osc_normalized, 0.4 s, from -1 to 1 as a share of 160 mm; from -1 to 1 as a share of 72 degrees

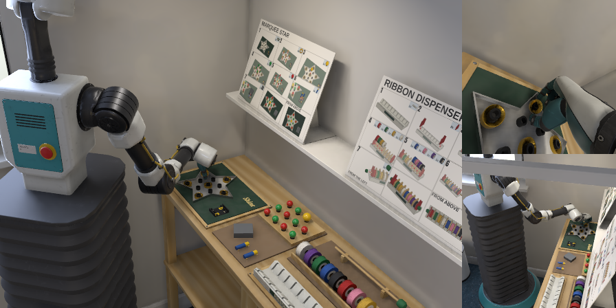R 601 -263 34, 29 -3 -96, 90 35 26, 23, tips 15 20 124, 15 74 125, 7 43 74, -10 40 66, -21 39 60. Base. Camera -1188 -743 1160, 85 18 -49, 21 -98 1

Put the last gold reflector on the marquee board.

[0.002, 0.000, 0.003, 0.000, 0.000, 0.000, 0.60, 0.006, 0.030, -0.003, 0.004, -0.026, -0.003, 0.000, 0.000, -0.007, 0.000, 0.000, 0.000, -0.002, 0.000, -0.008, 0.000, 0.000, 0.000]
